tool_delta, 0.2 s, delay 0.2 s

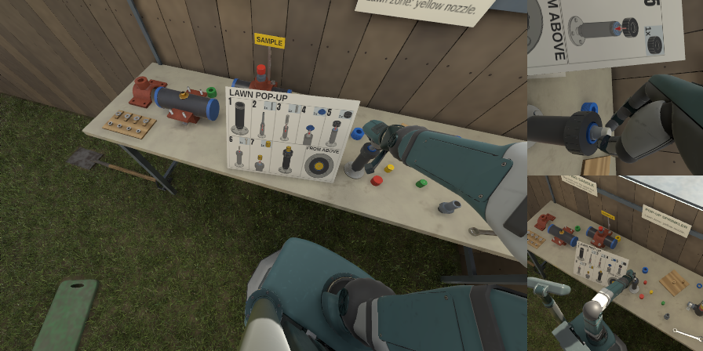R 361 487 388, 51 84 19, -30 -4 95, 3, tips 16 33 124, 16 57 125, 7 45 62. Base. Camera 658, 0 88 48, 100 0 0

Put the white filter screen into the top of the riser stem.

R498500497500500500503t499497500i500504500m500499501 B500500500
